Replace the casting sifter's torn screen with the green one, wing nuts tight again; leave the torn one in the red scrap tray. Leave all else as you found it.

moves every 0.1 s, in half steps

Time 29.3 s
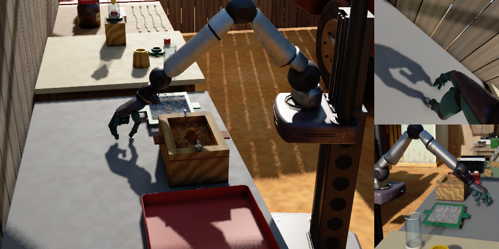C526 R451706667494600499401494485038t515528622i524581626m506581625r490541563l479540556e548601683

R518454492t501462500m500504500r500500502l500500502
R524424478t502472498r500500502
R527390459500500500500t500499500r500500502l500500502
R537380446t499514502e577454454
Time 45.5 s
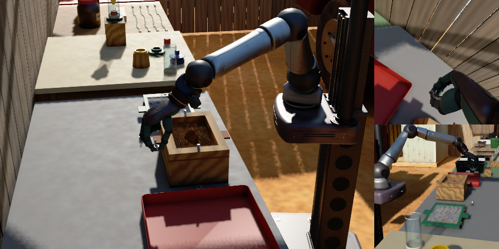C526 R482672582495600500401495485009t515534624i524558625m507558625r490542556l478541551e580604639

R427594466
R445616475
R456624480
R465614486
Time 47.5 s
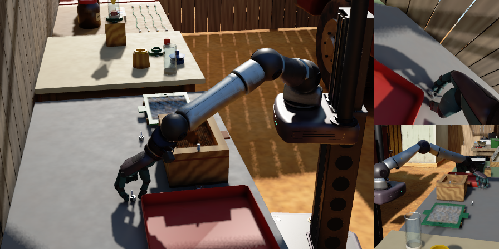C526 R465708574495600499401495485034t515522624i524572625m507571625r490541558l478540553e564629630

R517402516t500487500m500511500r500499504l501499505
R527382524t500499500l501499504
R536372532t500505500r500500502l501499504
R542372539501500498500r500500502l500500502e548418535
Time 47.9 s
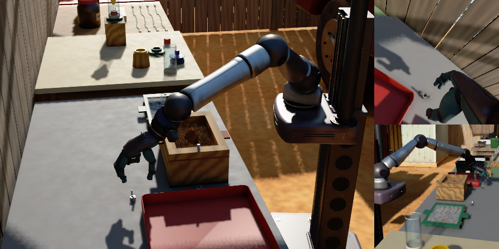C526 R468691577495600499401495485056t515510624i524582625m507582625r490540563l479539558e568618633

R546378545r500500502
R558398554r500500502
R569420563501500498500r500500502l501500501
R586448576
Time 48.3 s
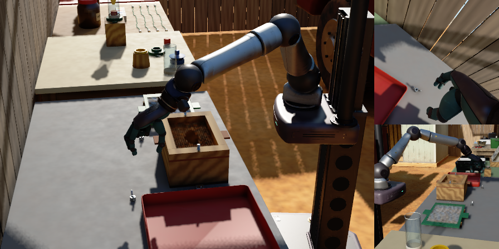C526 R476674585495600499401495485054t515512624i524582625m507582625r490540565l478539559e578604640

R594470586502500496500
R604486594
R605494597
R609498599502500496500
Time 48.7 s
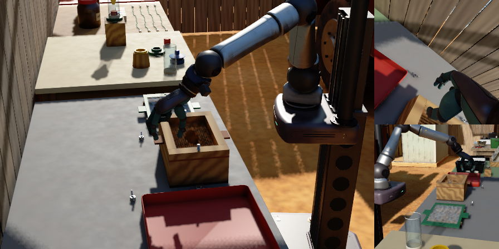C526 R491671599497600500401497485054t515512624i524582625m507582625r490540566l479539560e591591651

R608498600
R608500600502500496500
R608500600
R605500597500500496500
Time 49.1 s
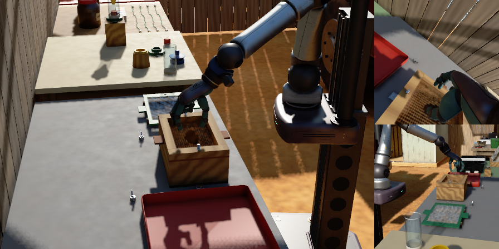C526 R509670614498600500401498485054t515512624i524582625m507582625r490540566l479539560e603582666

R600502593
R587510579502500496500
R569518563
R543528542
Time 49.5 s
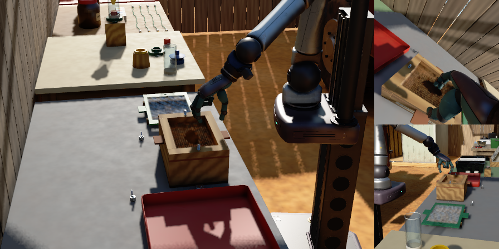C526 R523672627499600500401499485054t515512624i524582625m507582625r490540566l479539560e609577685

R525532523
R513526512
hold
hold
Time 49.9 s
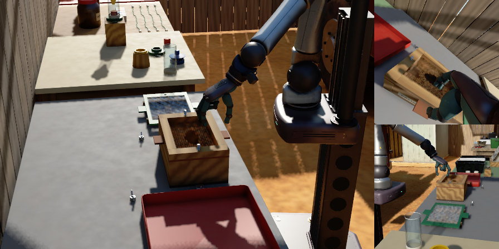C526 R526676630500600500401500485054t515512624i524582625m507582625r490540566l479539560e609577687

hold
hold
R499516502t500505500i500495500m500495500
R499532502
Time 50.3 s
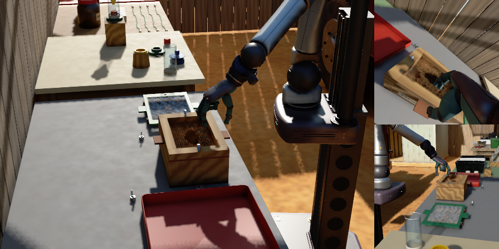C526 R526677630500600500401500485049t515515624i524579626m507579625r490540566l479539560e609577687

R501544503t500505500i500495500m500495500
R501544503t500504500i500495500m500495500
R501532503t500503500i500495500m500495500
Rt500503500i500495500m500495500
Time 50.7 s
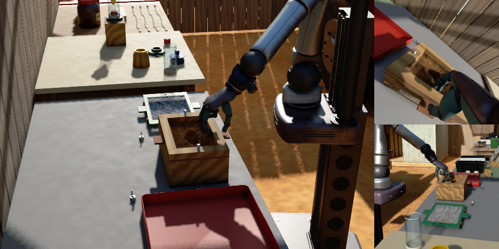C526 R526684630500600501401500485039t515519624i524573625m507573625r490540566l479539560e609578680

Rt500503500i500495500m500495500
Rt500504500i500495500m500495500
Ri500494500m500495500
Rt500504500i500494500m500495500
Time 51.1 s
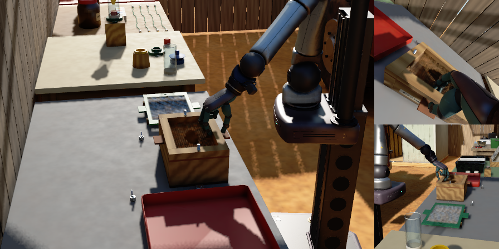C526 R526684630500600500401500485028t516523624i524566626m507567625r490540566l479539560e609578679

Rt499504500i500499500m499500500
Rt499504500
Rt500504500m500502500
Rt500501500
R501496503498500504500t501511497i499492498m500494498r500500499l500500499e498496510
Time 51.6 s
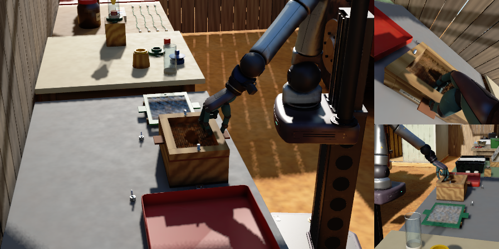C526 R526684630500600500401500485025t515527624i524566626m506567625r490540566l479539560e609578679

R503492503498500510500t502523492i498486496m499488495r500500497l500500497e500496515
R504488502497500514500t503532487i497482494m499484494e503496519
R506488502497500514500r500500497l501500497e506496518
R504490502498500510500t504530488i498482494m500485494r500500497e504498512
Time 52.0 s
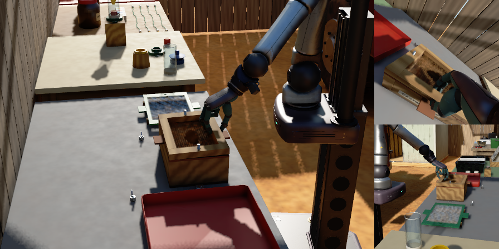C526 R526683630494600499401494485020t515530623i523565626m506565625r490540563l479539557e609578682

Rm500484493l501501498
Rr500500497l500501498
hold
Rt503529488i496481493r500501497l500500498
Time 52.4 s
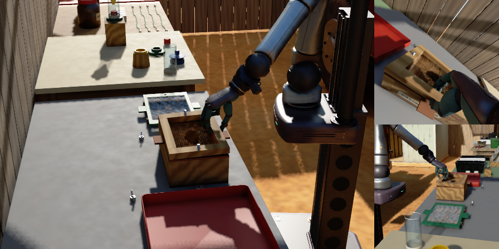C526 R526683630492600499401492485020t515530623i525565626m507566625r490540559l479540554e609577683

hold
R502498501498500504500i497481493r500501498l500501498
hold
R502496501499500508500
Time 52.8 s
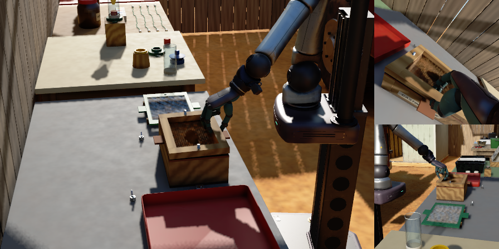C526 R526683630491600499401491485020t515530623i524565626m507566625r490541557l478541552e610577683

R501496503499500508500r500501499l500501499e500500506
R501490503501500509500e496498516
R501480503500500506500
R501466503m498483492r499502500
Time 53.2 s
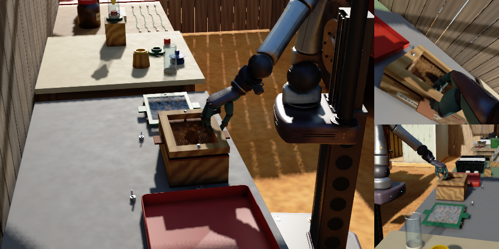C526 R526681631488599499402488485020t515530623i524565626m507566625r490542556l478542551e609577684

R501452503
R502444501
R499446502499500502500
R502458501
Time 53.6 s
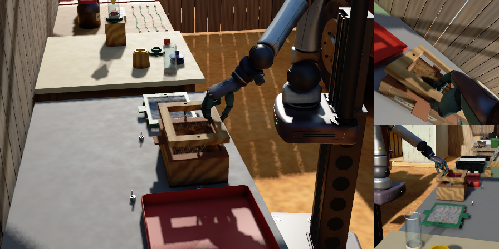C526 R526674631487599499402487485020t515530623i524565626m506566625r490543556l478542551e608577693

hold
R502488501
hold
hold
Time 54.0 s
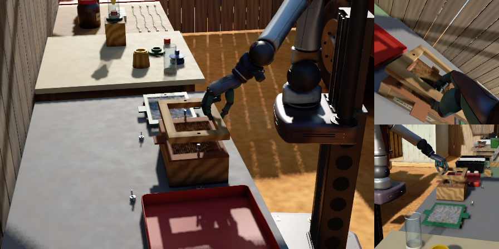C526 R526672630487599499402487485020t515530623i524565626m506566625r490543556l478542551e608576695

hold
hold
hold
R499498502
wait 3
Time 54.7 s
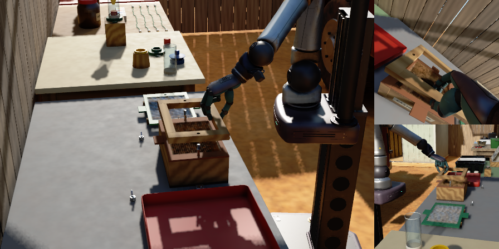C526 R526672630487599499402487485020t515530623i524565626m506566625r490543556l478542551e608576695

R485492500
R465488496
R435484491502500501500t503528489e494502441
R410484487501500498500
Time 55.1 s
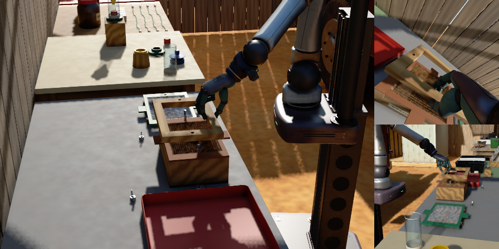C526 R520670629487599499402487485020t515530623i524565626m506565625r490543556l478542551e608577691

R388488484
R373494483
R365496481499500502500
R361498482
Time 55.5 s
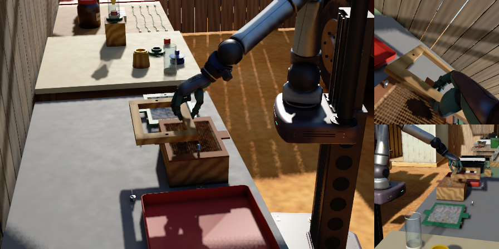C526 R500669626489599500402489485020t515530623i524565626m506566625r490543556l478542551e602579675

R361498482
R361500482
R362500482
R365502481
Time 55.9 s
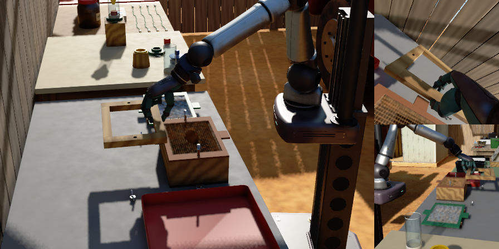C526 R478670623489599500402489485020t515530623i524565626m506566625r490543556l478542551e586585665

R369508481
R379520483
R398546486
R418574490
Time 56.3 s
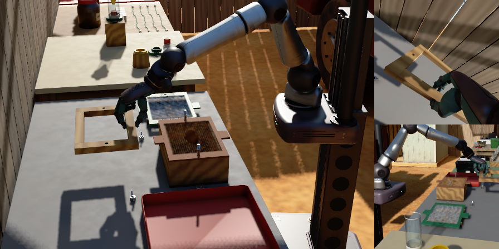C526 R460673620489599500402489485020t515530623i524565626m506566625r490543556l478542551e569594660

R438600492
R451616493
R463620496
R471616497
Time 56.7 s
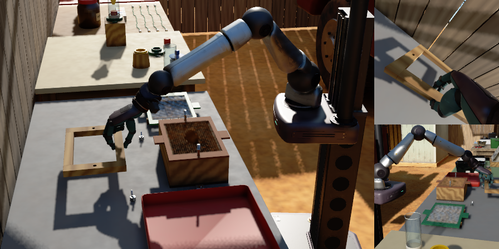C526 R450693619489599500402489485020t515530623i524565626m506566625r490543556l478542551e558605655

R483598499
R491576501
R497554501i497480492m500482491
R501538503
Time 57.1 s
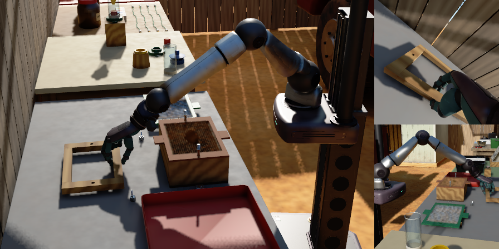C526 R448706618488599500402488485020t515530623i524565626m507565625r490543556l478542551e553612651

R502522501
hold
hold
hold
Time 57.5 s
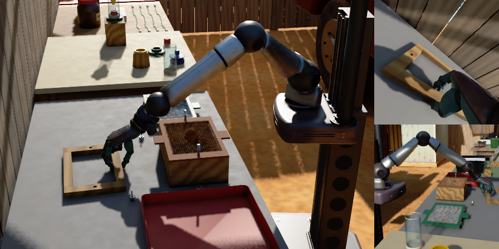C526 R448708618488599500402488485020t514530623i525564625m507565625r490543556l478542551e553614650

Rt505528489i496481493
hold
hold
R504498502
hold
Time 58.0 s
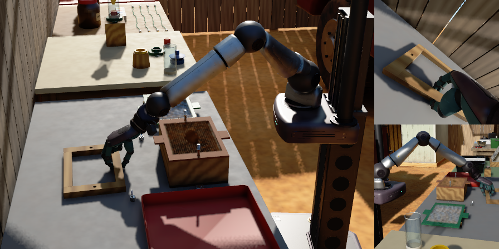C526 R448708618488599500402488485020t514530623i523564626m507565625r490543556l478542551e553614650

hold
hold
R501500503500500500500t504521493i498485495m499486494
R501502503t501507498i500495498m499495498
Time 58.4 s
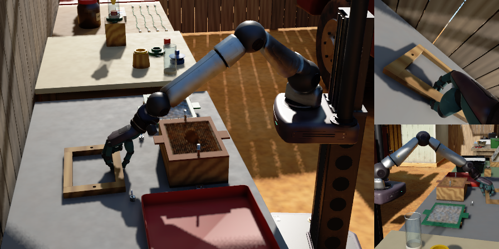C526 R448708618488599500402488485020t515530623i523565626m507565625r490543556l478542551e553614650

Rt500499500i500501500m500501500
Rt500497500i500503500m500503500
Rt500496500i499505500m500505500
R504498502t500483500i500517499m500516499r500498503l501498502
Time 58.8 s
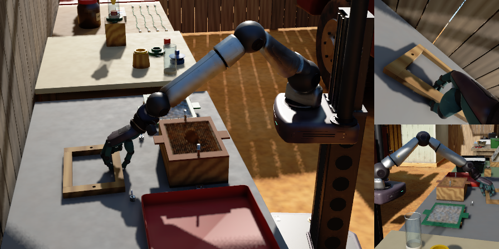C526 R448708618488599500402488485026t515528623i523568626m507569625r490543556l478542551e553614650

R504484502t500476501i500517500m500516500r500499503l500499503
R504466502t501475500r500498506l501498505
R502442501t501482499i500503500m499504500r500499503l500499503
R502424501t500499500r500500502
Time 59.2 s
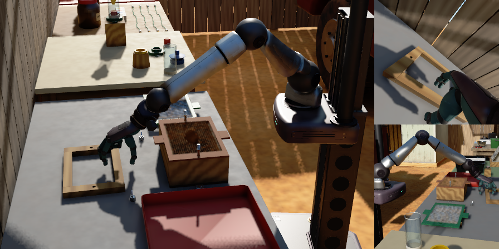C526 R448703618488599500402488485069t515500623i523584625m507585625r490541562l478540556e554612651

R501422503t500507501r500500502l500500502
R501436503t500508501
R501458503r500500502
Rt500502500r500500502l501500502
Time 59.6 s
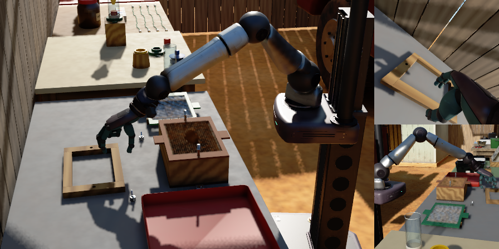C526 R448694618488599500402488485061t515508624i523584625m506585625r490541564l478539558e556608654

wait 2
Rr500499501
hold
Ri500501500m500499500
Rt500495501i499507501m499489498
Rt500488501i496514501m499467479
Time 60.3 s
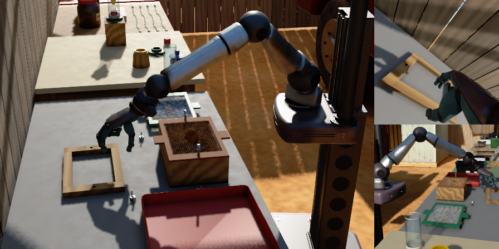C526 R448693618488599500402488485062t515508625i523587626m506581625r490540566l479539559e556607654

Rt500482499i494517499m500463461
Rt500485498i494513497m501476457
Rm501492473
Ri498502499m500499490
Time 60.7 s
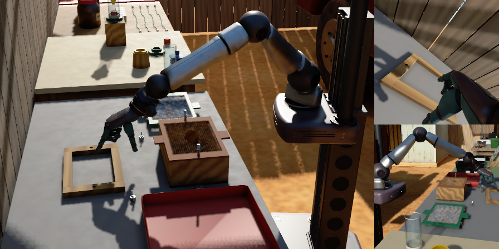C526 R448693618488599500402488485070t515490624i517604625m506544581r490540566l479539559e556607654

Rm500499496
hold
R504490502t500511501i500488501
R504474502500498500500
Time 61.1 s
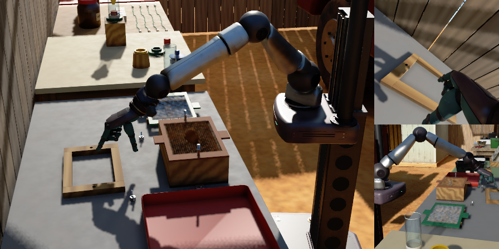C526 R448693618488599500402488485070t515489623i515603625m506543574r490540566l479539559e556607654

R509460504500490500500t500513501i500489500
R519452506501476498500t500509501i500494501m500500499r500500499
R531450508502460496500t500504500i500498500m500501500r501500500
R541448510503446497500t500508500i500491500m500500499r500500499l500500499
